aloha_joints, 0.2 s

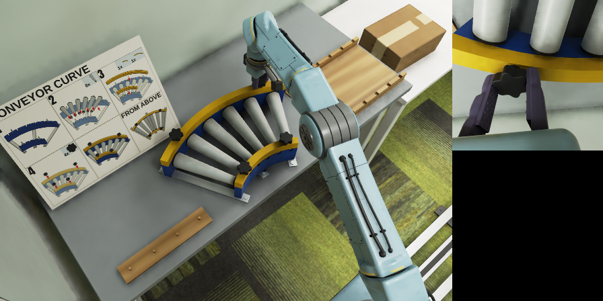R joints 16 61 -2 40 -27 95 -49, 729 -203 111, 0 0 -100, -6 100 0, 33. Torso joints 504. Base. Camera 194 335 993, 40 -32 -86, -62 -78 0
[0.283, 1.060, -0.032, 0.695, -0.475, 1.658, -0.862, 0.45, 0.504, 0.000, 0.000, 0.000]

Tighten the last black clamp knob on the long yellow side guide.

[0.281, 1.061, -0.039, 0.693, -0.470, 1.660, -0.830, 0.00, 0.504, 0.000, 0.000, 0.000]
